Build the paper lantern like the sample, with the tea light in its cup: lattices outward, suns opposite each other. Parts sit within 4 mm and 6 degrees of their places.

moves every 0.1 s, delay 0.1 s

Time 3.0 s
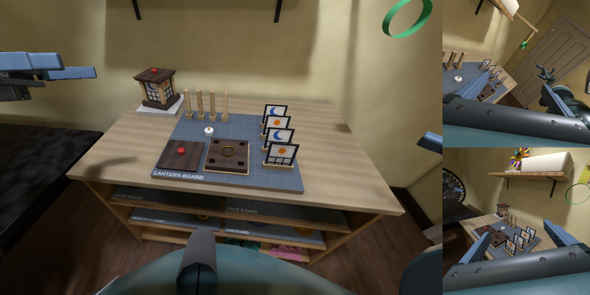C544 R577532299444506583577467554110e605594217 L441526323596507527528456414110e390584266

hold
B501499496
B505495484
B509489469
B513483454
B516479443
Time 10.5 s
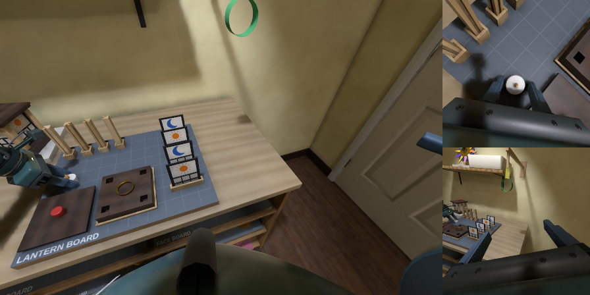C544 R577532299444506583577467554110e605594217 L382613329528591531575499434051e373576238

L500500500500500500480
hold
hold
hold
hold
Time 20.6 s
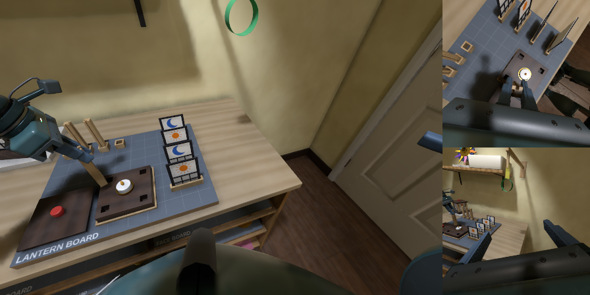C544 R577532299444506583577467554110e605594217 L419577318531592524563499422018e369562249

L509498470500519500500
L508498473499518500500
L507499476499516500500e497497489
L504505483500510500500
L502510490500506500500
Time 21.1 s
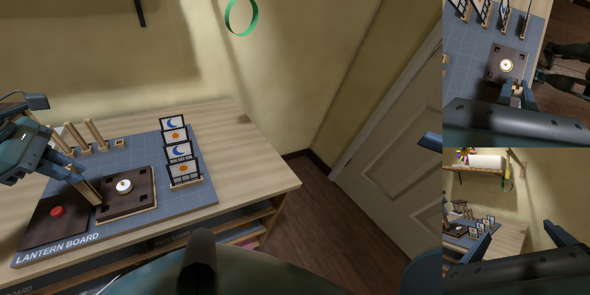C544 R577532299444506583577467554110e605594217 L424576304537592513535499406018e366559240

L501508496
hold
hold
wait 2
L501501501
L502502501
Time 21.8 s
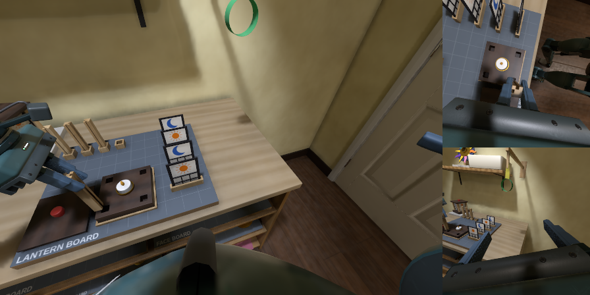C544 R577532299444506583577467554110e605594217 L424579302538592512532499405018e366558237

L503503501
L503504501
L503504502
L503504501
L502505501
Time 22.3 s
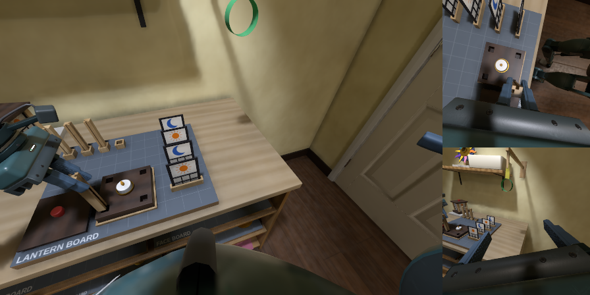C544 R577532299444506583577467554110e605594217 L425581303538592512532499405018e366560239

L501505500
L500505500
L499505500
L500505500
L500505500
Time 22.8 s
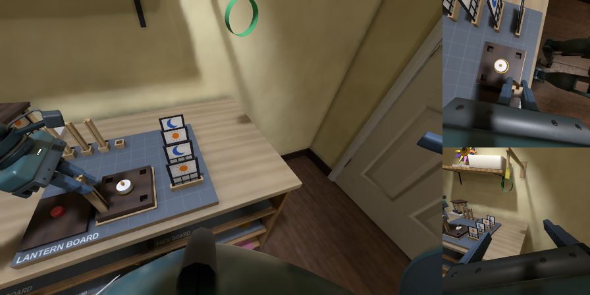C544 R577532299444506583577467554110e605594217 L426583303538592512532499405018e366560238

L500505500
L500505500
L500506500
L500506500
L500505500
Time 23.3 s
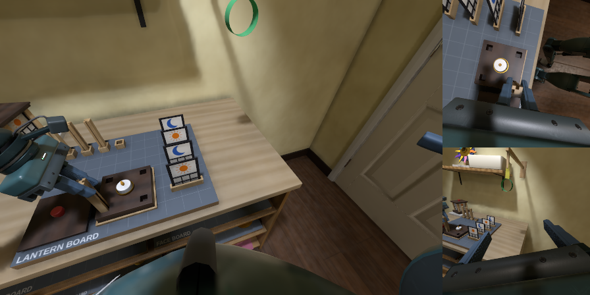C544 R577532299444506583577467554110e605594217 L426586303538592512532499405018e366561237

L500505500
L500504500
hold
hold
L500500500
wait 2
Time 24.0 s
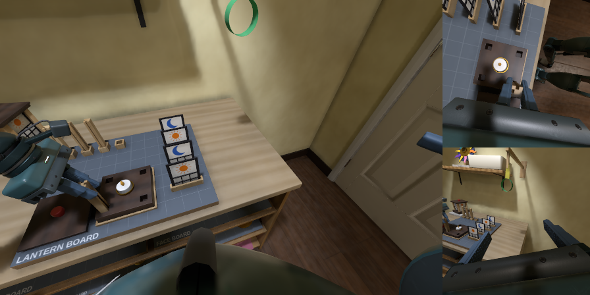C544 R577532299444506583577467554110e605594217 L426588303538592512532499405018e366561236

hold
L500500500500500500511
hold
hold
hold
hold
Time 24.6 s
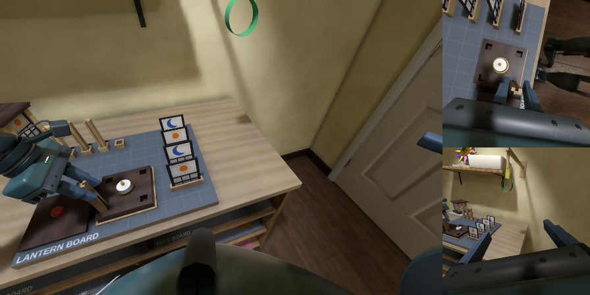C544 R577532299444506583577467554110e605594217 L426588303538592512532499405029e366561236

hold
hold
hold
L499484500
L497467500500499500500
